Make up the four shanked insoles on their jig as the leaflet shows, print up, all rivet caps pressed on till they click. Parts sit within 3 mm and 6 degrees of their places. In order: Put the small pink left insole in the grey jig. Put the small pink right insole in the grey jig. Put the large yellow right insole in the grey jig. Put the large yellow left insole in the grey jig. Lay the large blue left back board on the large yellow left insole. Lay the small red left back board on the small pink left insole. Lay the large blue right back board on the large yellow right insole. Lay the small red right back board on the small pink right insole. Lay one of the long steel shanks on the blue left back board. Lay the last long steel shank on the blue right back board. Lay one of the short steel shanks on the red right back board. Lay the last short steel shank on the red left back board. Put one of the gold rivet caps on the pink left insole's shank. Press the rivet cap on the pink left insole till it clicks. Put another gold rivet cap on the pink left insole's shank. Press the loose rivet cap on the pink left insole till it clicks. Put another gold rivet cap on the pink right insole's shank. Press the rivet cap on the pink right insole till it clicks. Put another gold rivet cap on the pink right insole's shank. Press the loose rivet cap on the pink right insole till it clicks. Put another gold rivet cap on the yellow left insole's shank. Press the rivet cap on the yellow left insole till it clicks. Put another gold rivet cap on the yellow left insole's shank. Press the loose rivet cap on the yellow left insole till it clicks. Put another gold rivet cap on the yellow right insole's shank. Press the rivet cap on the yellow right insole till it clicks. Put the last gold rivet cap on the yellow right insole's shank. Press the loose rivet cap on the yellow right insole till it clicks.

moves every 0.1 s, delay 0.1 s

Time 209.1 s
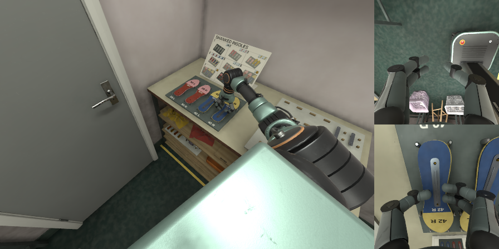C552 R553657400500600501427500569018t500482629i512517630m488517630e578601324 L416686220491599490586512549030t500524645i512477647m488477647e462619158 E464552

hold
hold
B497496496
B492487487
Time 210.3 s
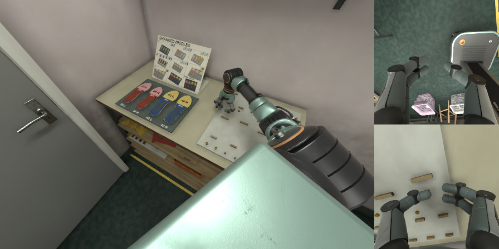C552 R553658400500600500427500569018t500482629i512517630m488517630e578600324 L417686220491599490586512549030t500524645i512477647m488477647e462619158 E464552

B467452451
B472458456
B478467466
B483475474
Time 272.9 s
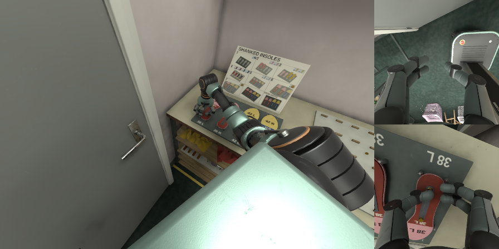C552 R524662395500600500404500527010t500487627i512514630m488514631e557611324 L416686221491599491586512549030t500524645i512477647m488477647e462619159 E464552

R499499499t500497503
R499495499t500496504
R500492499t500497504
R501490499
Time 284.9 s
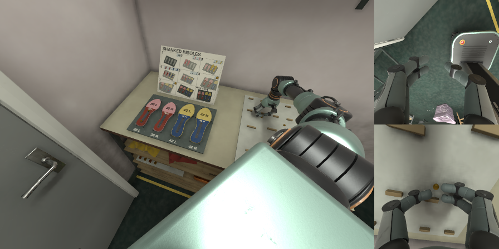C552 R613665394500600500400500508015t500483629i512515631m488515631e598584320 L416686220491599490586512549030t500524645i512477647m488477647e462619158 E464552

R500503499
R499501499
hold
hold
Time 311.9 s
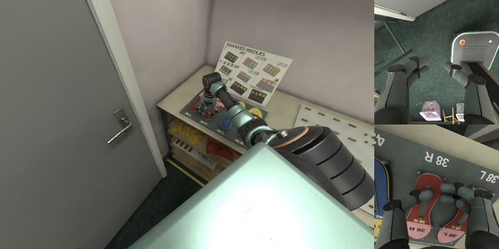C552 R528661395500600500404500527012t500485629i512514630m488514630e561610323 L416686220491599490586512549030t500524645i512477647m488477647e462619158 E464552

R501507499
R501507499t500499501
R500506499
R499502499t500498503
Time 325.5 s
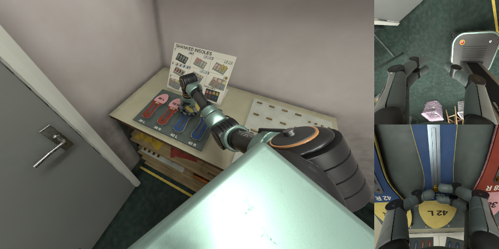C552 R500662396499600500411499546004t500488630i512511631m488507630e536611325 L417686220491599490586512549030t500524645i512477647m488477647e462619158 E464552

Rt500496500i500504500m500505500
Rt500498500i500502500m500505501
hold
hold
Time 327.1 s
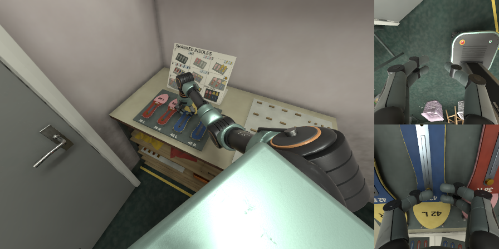C552 R496662396499600500411499546011t500486628i512514631m488514630e532610326 L416686221491599491586512549030t500524645i512477647m488477647e462619159 E464552

R500505499
R499500500t500498503
R499495500
R500492499t500498503
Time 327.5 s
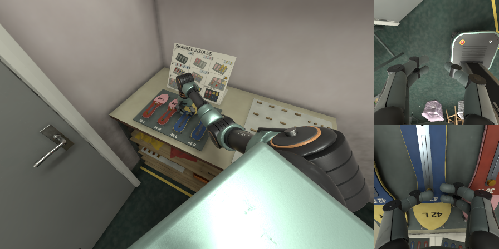C552 R495661396500600500411500546012t500485628i512514631m488514630e532609326 L416686221491599490586512549030t500524645i512477647m488477647e462619159 E464552

R501490499
R501489498t500501500
R500491499t500501499
R500495499
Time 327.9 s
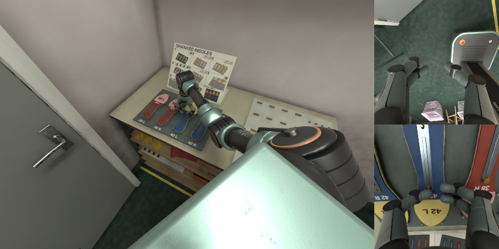C552 R496658396499600500411499546012t500484630i512514631m488514630e532609326 L417686220491599490586512549030t500524645i512477647m488477647e462619158 E464552

hold
hold
B497500497
B488499490
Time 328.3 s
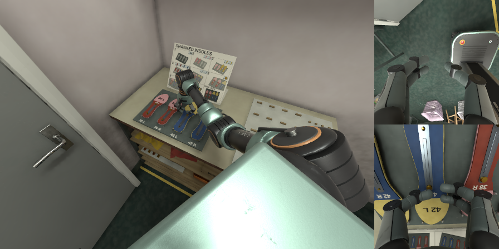C552 R495658396499600500411500546012t500485630i512514631m488514630e533609325 L417686220492599490586512549030t500524645i512477647m488477647e463619158 E464552

B476498479
B463498467
B452498456
B443498450
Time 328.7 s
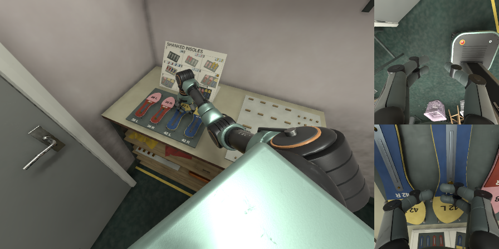C552 R496658395500600500411500546012t500485630i512514631m488514630e538609321 L417686219492599490586512549030t500524645i512477647m488477647e465619155 E464552

B438497445
B435498442
B434498440
B438498443
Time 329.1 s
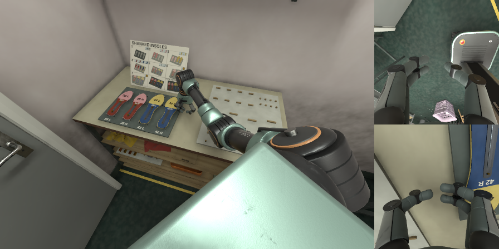C552 R496658395499600500411500546012t500485630i512514631m488514630e537609322 L417685220491599490586512549030t500524645i512477647m488477647e463619156 E464552

B444498448
B451498455
B460498464
B472498474
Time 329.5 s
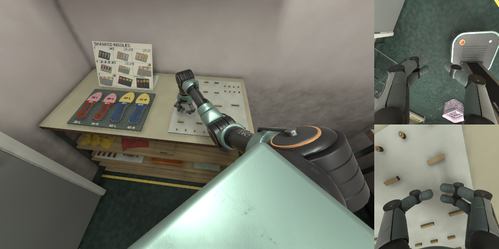C552 R495657396499600500411499546012t500485630i512514631m488514630e533609325 L416685221491599491586512549030t500524645i512477647m488477647e462619158 E464552

B485499486
hold
hold
hold
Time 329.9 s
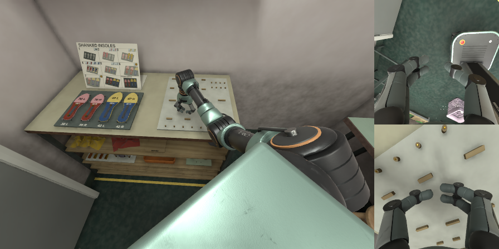C552 R495657396499600500411499546012t500485630i512514631m488514630e531609327 L416686221491599491586512549030t500524645i512477647m488477647e462619159 E464552

hold
hold
hold
hold
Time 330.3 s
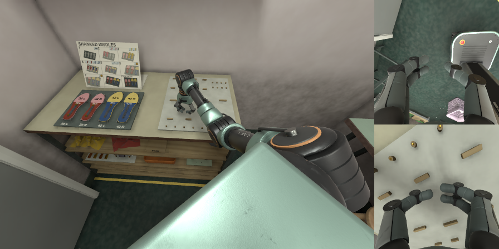C552 R495657396499600500411499546012t500485630i512514631m488514630e532609326 L417686220491599490586512549030t500524645i512477647m488477647e462619158 E464552

hold
hold
hold
R506498496500498500500t500498500i500502500m500502500
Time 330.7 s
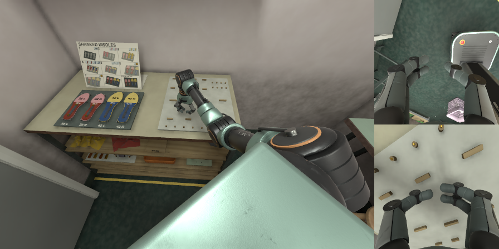C552 R496658396499600500411500546012t500485630i512514631m488514630e532609326 L417686220492599490586512549030t500524645i512477647m488477647e463619158 E464552

R513498492500495500500
R523499488500490500500t500499500
R530499485500486500500
R535498483500485500500
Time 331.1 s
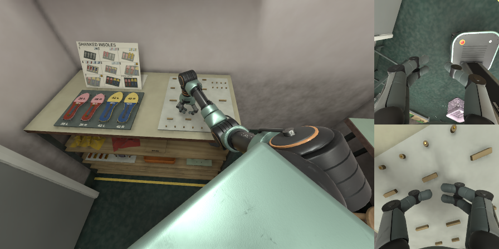C552 R502657393500600500407500536015t500483630i512516631m488516630e542613323 L417686220492599490586512549030t500524645i512477647m488477647e463619158 E464552

R538498481500484500500
R539499481500483500500
R538499481500483500500
R538498481500484500500
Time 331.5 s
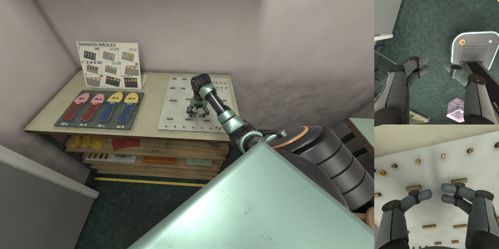C552 R518657385499600501401499513015t500483630i512516631m488516630e561615318 L416686220492599490586512549030t500524645i512477647m488477647e462619158 E464552

R538498481499484500500
R538498481499483499500
R536498481500484499500
R534499482500485500500
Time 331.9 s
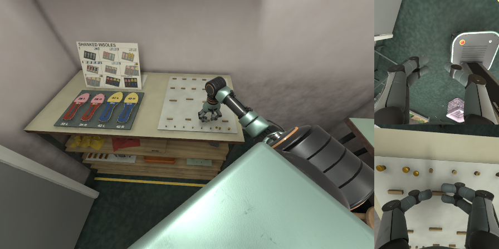C552 R533657377500600500401500489015t500483630i512516631m488516630e584606314 L416686220491599490586512549030t500524645i512477647m488477647e462619158 E464552

R529500485499487500500
R519501489499491500500
R509502494500496501500
R503501497500498500500
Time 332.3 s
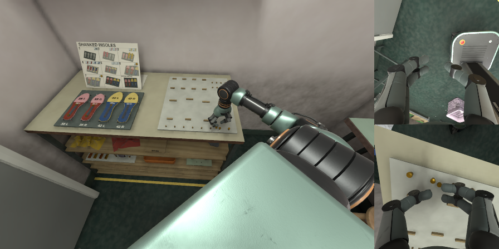C552 R544657372500600500404500473015t500483630i512516631m488516630e596595313 L416686220491599490586512549030t500524645i512477647m488477647e462619158 E464552

hold
R500499499500500500500
hold
hold
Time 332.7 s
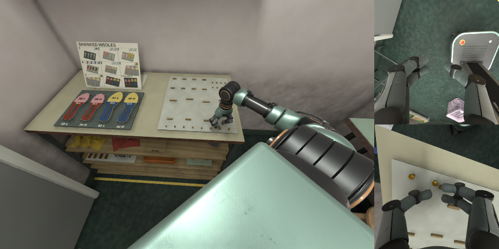C552 R544658372500600500404500472015t500483630i512516631m488516630e597595312 L416686220491599490586512549030t500524645i512477647m488477647e462619158 E464552

hold
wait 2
R500502499
R501507500
R502512500
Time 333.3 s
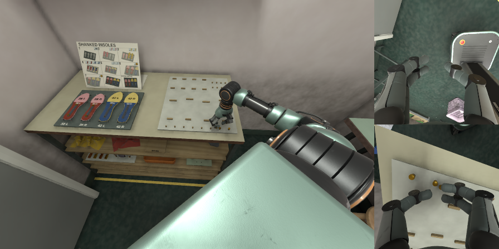C552 R544659372500600500404500472015t500483630i512516631m488516630e596596312 L416686220491599490586512549030t500524645i512477647m488477647e462619158 E464552

R501514499
R501511499
R500506499
R500502499
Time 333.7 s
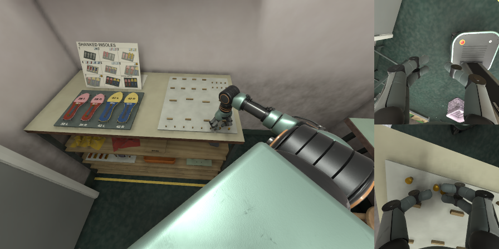C552 R545664372500600500404500472015t500483630i512516631m488516630e595599310 L416686220491599490586512549030t500524645i512477647m488477647e462619158 E464552

R499501499
hold
hold
hold
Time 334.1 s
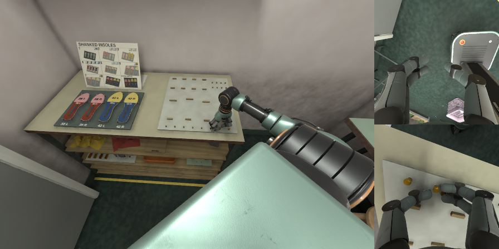C552 R545665372500600500404500472015t500483630i512516631m488516630e594600310 L416686220491599490586512549030t500524645i512477647m488477647e462619158 E464552

Rt500506500i500495500m500495500
hold
Ri500495500m500495500
Rt500503500i500495500m500495500
Rt500498500i500498500m500495500
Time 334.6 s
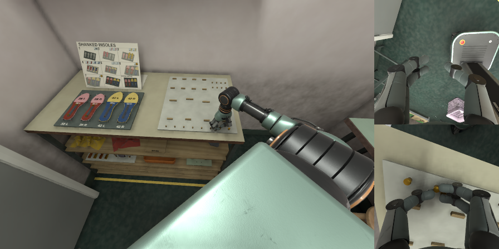C552 R545665372500600500404500472005t500489630i512511631m488511630e594600310 L416686220491599490586512549030t500524645i512477647m488477647e462619158 E464552

Ri500500499m500495500
Rt500500499i500499499m500500499
Rt500503498i500498499m500500499
R500498499t500503499
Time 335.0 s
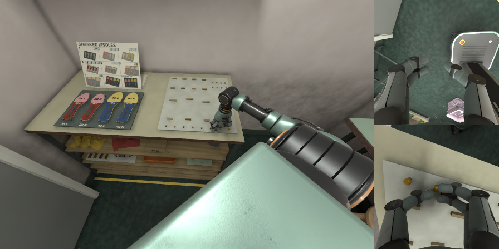C552 R545665372500600500404500472004t500487629i512511630m488507630e594600310 L416686220491599490586512549030t500524645i512477647m488477647e462619158 E464552

R500496499
R500493499i500497499
R500488499
R500486499
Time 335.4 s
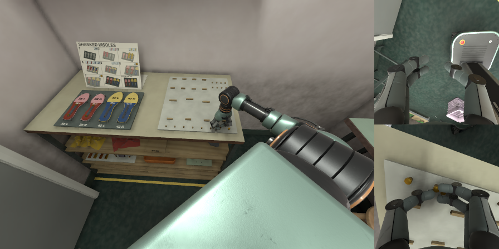C552 R545663372500600500404500472004t500488630i512511631m488507630e596598311 L416686220491599490586512549030t500524645i512477647m488477647e462619158 E464552

R500487499
R500490499
hold
hold
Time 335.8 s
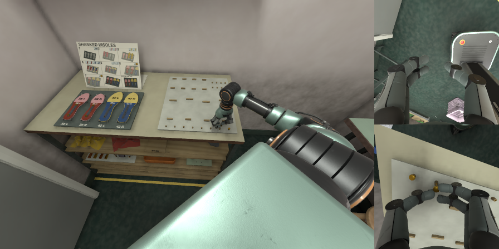C552 R545658372500600500404500472004t500488630i512511631m488507630e597595312 L416686220491599490586512549030t500524645i512477647m488477647e462619158 E464552

hold
B502502502
B509506510
B519513520
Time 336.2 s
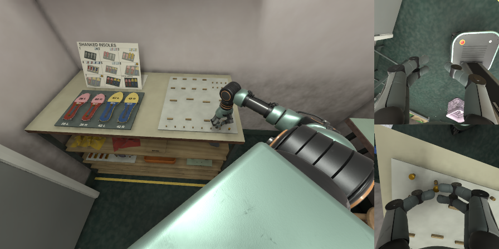C552 R544658372500600500404500472004t500488630i512511631m488507630e596595313 L416685221491599491586512549030t500524645i512477647m488477647e461619159 E464552

B530521530
B538528539
R495499501 B545534547
B550537553
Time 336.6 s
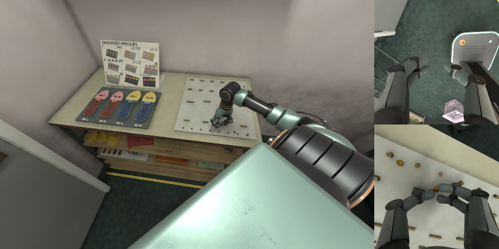C552 R544658372500600500404500472004t500488630i512511631m488507630e596595312 L416685220491599490586512549030t500524645i512477647m488477647e461619158 E464552

B552539555
B553540557
B552540556
B549537553
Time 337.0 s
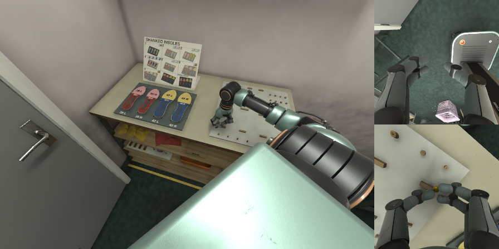C552 R545658372500600500404500472004t500488630i512511631m488507630e597595312 L416686220492599490586512549030t500524645i512477647m488477647e462619158 E464552

B545534548
B536527539
B528520530
B519513520
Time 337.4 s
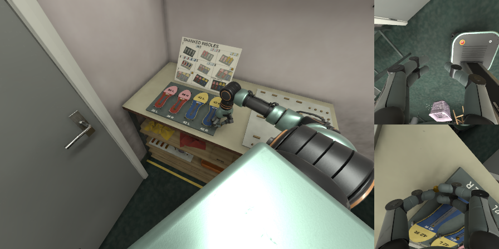C552 R546658371501600500404501472004t500488630i512511631m488507630e600594311 L418686220492599490586512549030t500524645i512477647m488477647e464619157 E464552

B509506510
hold
hold
R501499499
